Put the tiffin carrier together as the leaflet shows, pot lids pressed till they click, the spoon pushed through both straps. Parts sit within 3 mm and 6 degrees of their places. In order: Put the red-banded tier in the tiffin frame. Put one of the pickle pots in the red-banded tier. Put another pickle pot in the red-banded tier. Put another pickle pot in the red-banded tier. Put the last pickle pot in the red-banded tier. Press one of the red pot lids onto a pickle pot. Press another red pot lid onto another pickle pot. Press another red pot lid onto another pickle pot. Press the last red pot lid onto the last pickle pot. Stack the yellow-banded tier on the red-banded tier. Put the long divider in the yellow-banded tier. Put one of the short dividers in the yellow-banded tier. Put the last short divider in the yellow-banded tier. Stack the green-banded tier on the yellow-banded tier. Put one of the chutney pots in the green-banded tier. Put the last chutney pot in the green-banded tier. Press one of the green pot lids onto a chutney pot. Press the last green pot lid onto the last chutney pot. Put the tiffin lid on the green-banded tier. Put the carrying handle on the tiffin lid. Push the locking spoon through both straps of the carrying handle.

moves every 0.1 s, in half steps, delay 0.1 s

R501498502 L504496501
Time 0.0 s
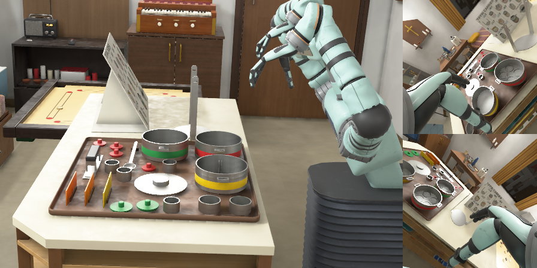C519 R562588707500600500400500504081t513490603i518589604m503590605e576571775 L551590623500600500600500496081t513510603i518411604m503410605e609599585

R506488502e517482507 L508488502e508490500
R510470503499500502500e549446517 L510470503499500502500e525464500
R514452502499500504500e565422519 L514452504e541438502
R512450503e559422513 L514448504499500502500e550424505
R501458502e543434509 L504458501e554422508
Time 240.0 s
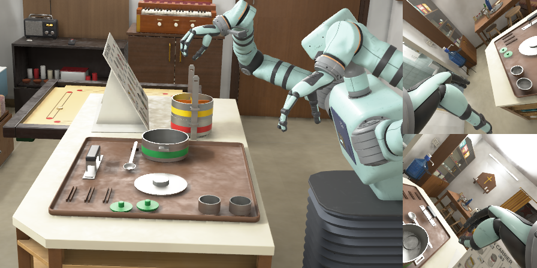C519 R495585681460591487413458473018t513525605i520555606m505555605e548602749 L558592545500600500585500553081t513510603i518411604m503410605e642581536

B500537501
B500528500
B500518500
B500508500
hold
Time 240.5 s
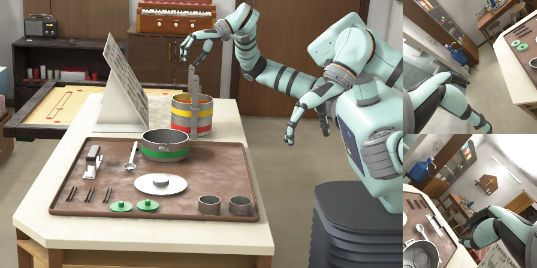C519 R496585662460591487413458473018t513525605i520555606m505555605e549602731 L559592526500600500585500553081t513510603i518411604m503410605e643581517

hold
hold
hold
hold
hold
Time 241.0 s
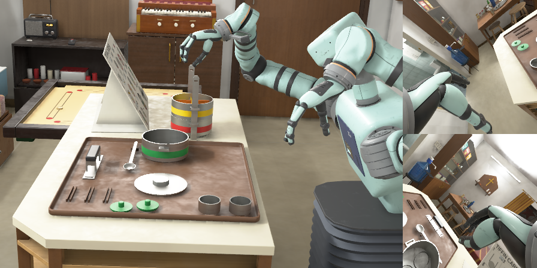C519 R496585662460591487413458473018t513525605i520555606m505555605e549602730 L559592527500600500585501553081t513510603i518411604m503410605e643581517

hold
R502520503
R502546503
R502568503
R503584505
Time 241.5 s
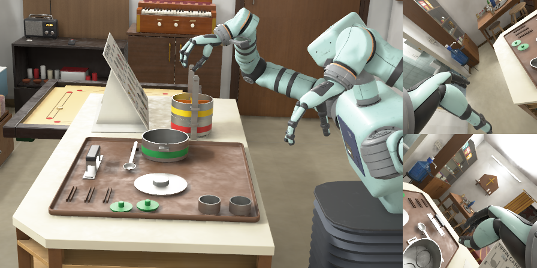C519 R496591662460591487413458473018t513525605i520555606m505555605e549605732 L559592527500600500585501553081t513510603i518411604m503410605e643581517

R503594505
R503596505
R505596504500502500500
R504594502
R502582503
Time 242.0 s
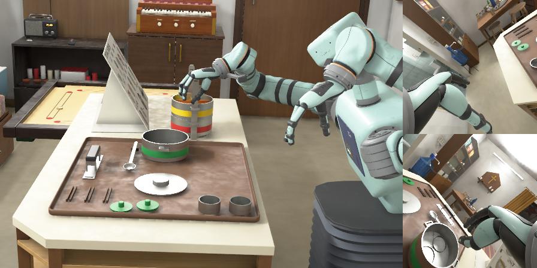C519 R496617663459591487413458474018t513525605i520555606m505555605e553621739 L559592527500600500585501553081t513510603i518411604m503410605e643581517

R502568503
R504550502e508542501
R504532502
R501516502
R501506502
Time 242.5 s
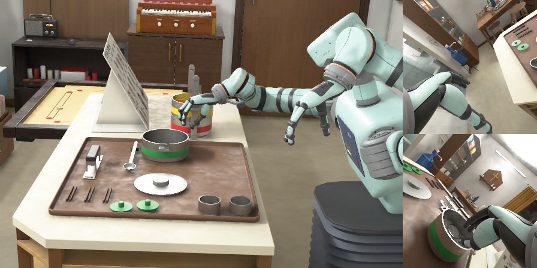C519 R496634664460591487413458474018t513524605i520555606m505555605e556633741 L559592527500600500585500553081t513510603i518411604m503410605e643581517

R503500500
hold
hold
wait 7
R502498499
hold
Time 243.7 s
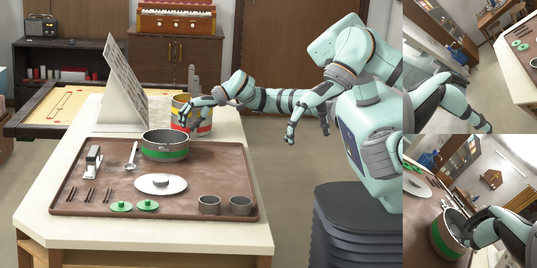C519 R496635664460591488413458474018t513524605i520555606m505555605e556634741 L559592527500600500585501553081t513510603i518411604m503410605e643581517

hold
hold
R501514502
R501532502501500502500
R503536500
R503534500t500503500i500496500m500497500
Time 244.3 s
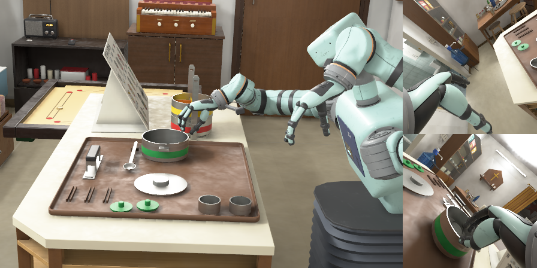C519 R496639664459591488413457474018t513524605i520555606m505555605e557636741 L559592527500600500585501553081t513510603i518411604m503410605e643581517

R503524500t500506500i500494500m500495500
R501514502i500494500m500495500
R501506502t500505500i500494500m500495500
Rt500505500i500494500m500495500
R503498500t499500500i500494500m500495500
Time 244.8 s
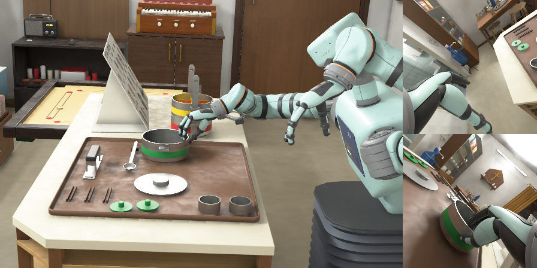C519 R496646664459590488413457474007t513530605i520549606m505550605e558640742 L559592527500600500585501553081t513510603i518411604m503410605e643581517

Rm500495500
Rt500503499m500499499
Rt501512496i498493497m500497498
Rt503521493i497490496m499494496
Rt503525489i497488494m499491495
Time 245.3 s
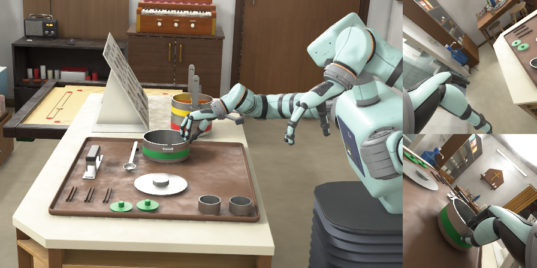C519 R496646664459591488413458474003t512530605i521545606m505545605e558640742 L559592527500600500585501553081t513510603i518411604m503410605e643581517

R501498502t503523490i497490496
Rm499490495
Re500494500
Rt504521491m500489494e500462510
Re499432520
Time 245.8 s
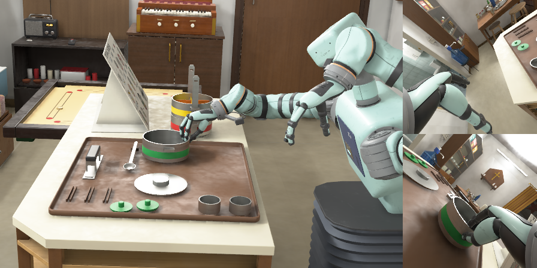C519 R496646664459591488413458474000t512533604i519544606m504546605e559640742 L559592527500600500585501553081t513510603i518411604m503410605e643581517

R503496500e500420517
Re501422512
Re502424506
Re501428502
Re500434497
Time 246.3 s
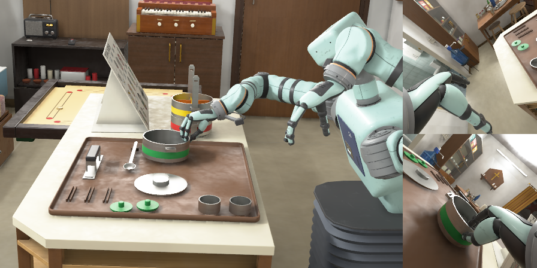C519 R496646664459591488413458474000t512533604i519543606m508545605e559619746 L559592527500600500585501553081t513510603i518411604m503410605e643581517

Re500456497
hold
hold
hold
R502470503t506521491m496489494
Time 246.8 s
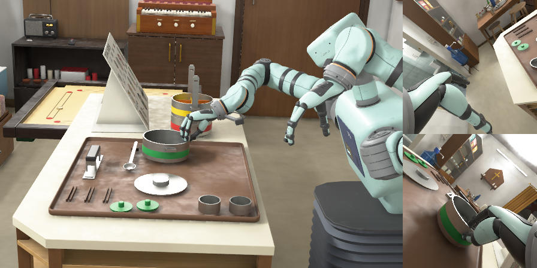C519 R496646664459591488413458474000t512533604i519543606m508545605e559609746 L559592527500600500585500553081t513510603i518411604m503410605e643581517

R501440509
R497420524
R494410541m503491495
R493402549t504522490i498489495m503495497e537454518
R492400552
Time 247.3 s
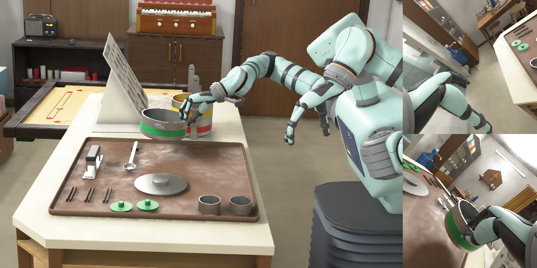C519 R494631669459591488413458474000t514533605i519545606m502543604e564602749 L559592527500600500585501553081t513510603i518411604m503410605e643581517

R491400553t502521491m500493496
R491402553
R491402553m500491494
R492402552500498500500
R499404557
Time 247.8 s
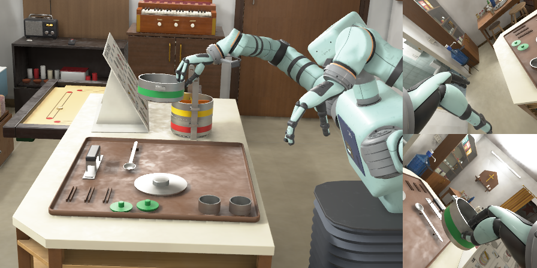C519 R490604683460591488413458474000t514533604i519545606m504545605e572593752 L559592527500600500585501553081t513510603i518411604m503410605e643581517

R509410562500500503500
R528430571500500503500
R548450579
R565472582t501520491m500491495
R574488580
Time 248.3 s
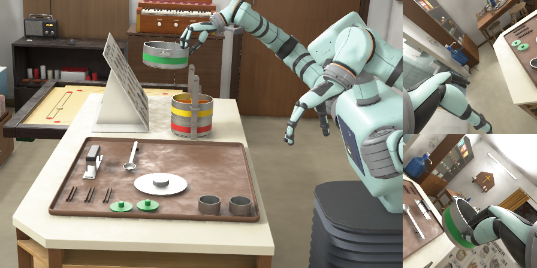C519 R494584701460591487414458473000t514534604i519545606m504545604e581589757 L559592527500600500585500553081t513510603i518411604m503410605e643581517

R577494578500498500500
R573500573
R560512558
R543522541
R522526521
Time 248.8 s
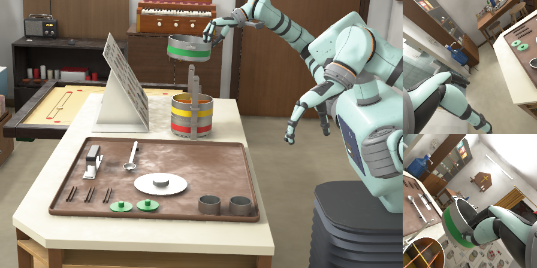C519 R511584722459590487414457472000t513534604i519545606m504545605e605592765 L559592527500600500585501553081t513510603i518411604m503410605e643581517

R507522507
R502512499
hold
R503496498
hold
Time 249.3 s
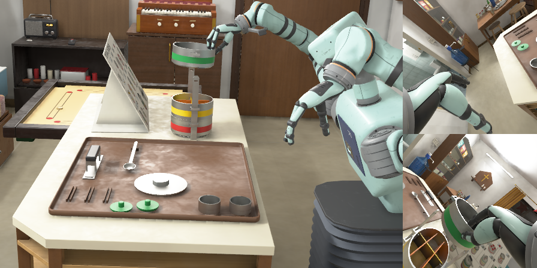C519 R513589725460591487414458472000t513534604i519545606m504545605e611593766 L559592527500600499585500553081t513510603i518411604m503410605e643581517

hold
hold
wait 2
Rt500520491
hold
hold
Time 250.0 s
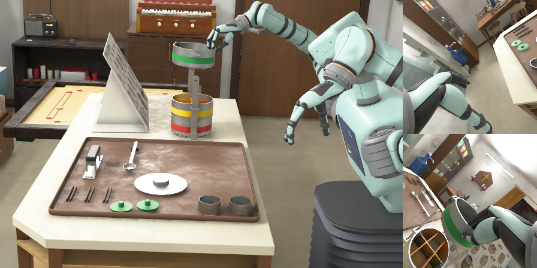C519 R514589725460591487414458472000t513534604i519545606m504545605e610593766 L559592527500600499585501553081t513510603i518411604m503410605e643581517

hold
hold
hold
hold
R502496496499498498500
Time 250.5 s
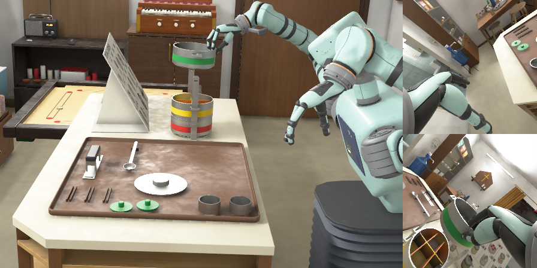C519 R514589725460591487414458472000t512534604i519544606m504546605e610593766 L559592527500600499585501553081t513510603i518411604m503410605e643581517

R504496495498498494500
R504496495498498494500
hold
hold
R503496500500500500500
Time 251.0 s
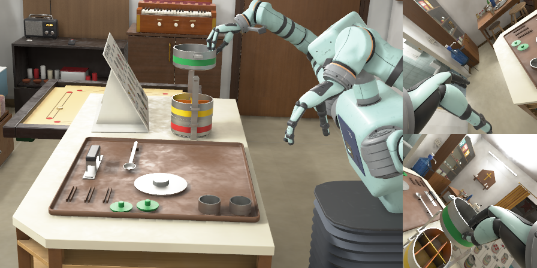C519 R514590724464592486413461471000t512534604i519544606m504546605e609592766 L559592527500600499585501553081t513510603i518411604m503410605e643581517

hold
hold
hold
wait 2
R503502498500504500500
R504508499500506500500
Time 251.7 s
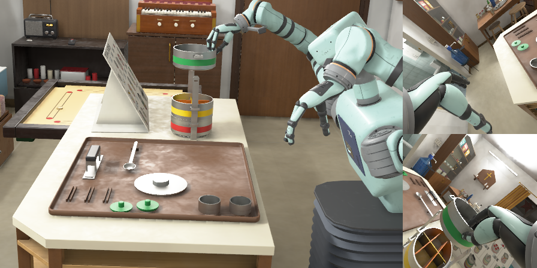C519 R514590725464592486412462471000t512534604i519544606m504546605e609592766 L559592527500600499585501553081t513510603i518411604m503410605e643581517

R504512499
R504514499e501508502
R503514498498500501500
R502516499
R503526500
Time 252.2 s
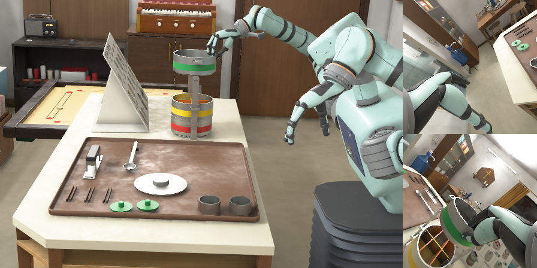C519 R514595724464592486412462473000t512534604i519544606m504546605e610594766 L559592527500600499585501553081t513510603i518411604m503410605e643581517

R504532499
R503526500
R503518500
hold
hold
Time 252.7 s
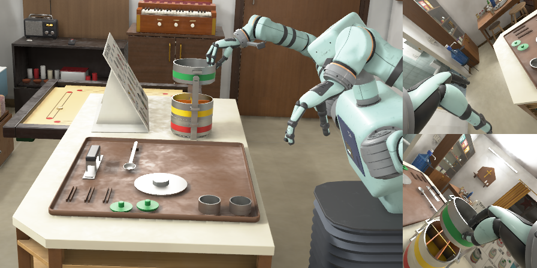C519 R514602725464592486412462473000t512534604i519544606m504546605e614594766 L559592527500600499585501553081t513510603i518411604m503410605e643581517

hold
R502496499
hold
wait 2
R502498499
R502500499500502500500
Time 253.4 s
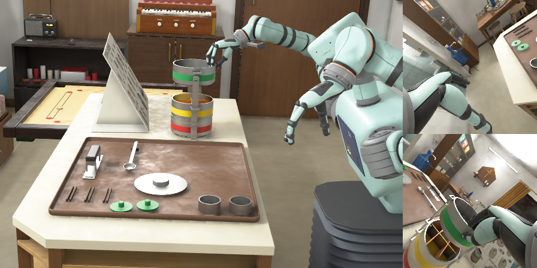C519 R514602725464592486412462473000t512534604i519544606m504546605e614594766 L559592527500600499585501553081t513510603i518411604m503410605e643581517

R502502499
R502502499
R503504500
R503506500
R503508500
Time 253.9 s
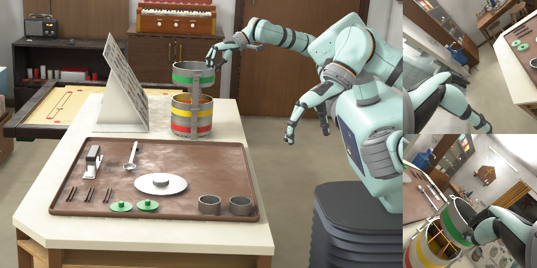C519 R514605725464592487411462474000t512534604i519544606m504546605e614594766 L559592527500600499585501553081t513510603i518411604m503410605e643581517

R503510498
R503510498
R502506499
R503502500
R503498500
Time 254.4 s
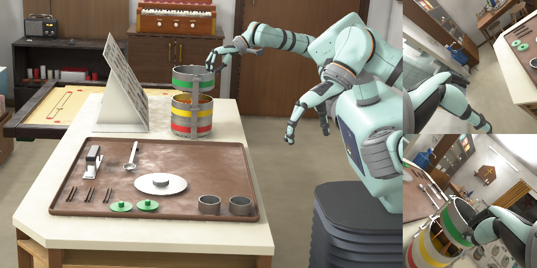C519 R514608724464592487411462474000t512534604i519544606m504546605e615594767 L559592527500600499585501553081t513510603i518411604m503410605e643581517

hold
hold
hold
R503516500
R504536499
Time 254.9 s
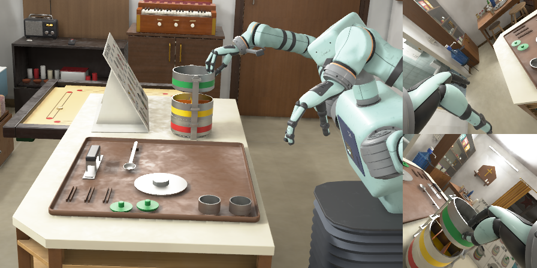C519 R514609724464592487411462474000t512534604i519544606m504546605e615594767 L559592527500600499585501553081t513510603i518411604m503410605e643581517

R504538499498500501500
R503528500
R502520499
R502512499
R504504499
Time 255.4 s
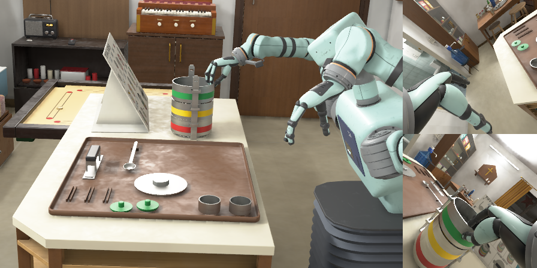C519 R514618724464592486411462474000t512534604i519544606m504546605e617594766 L559592527500600499585501553081t513510603i518411604m503410605e643581517

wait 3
R502496499t500510496i499494498m500494497
Rt500501500i500499500m500499500
Rt500499500i500501500m500501500
Rt500499500i500502500m500502500
Rt500499499i500502499m500502499
R501496502t500498500i500503500m500503500
